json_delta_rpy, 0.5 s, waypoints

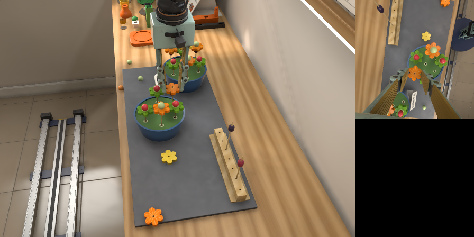R 661 461 978, 0 0 -100, -100 0 0, 45. Camera 534 -356 1648, 12 69 -71, 99 -17 1

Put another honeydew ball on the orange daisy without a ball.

{"arm": {"position": {"x": -0.9, "y": -0.5, "z": 1.9}, "grip": 0.35}}
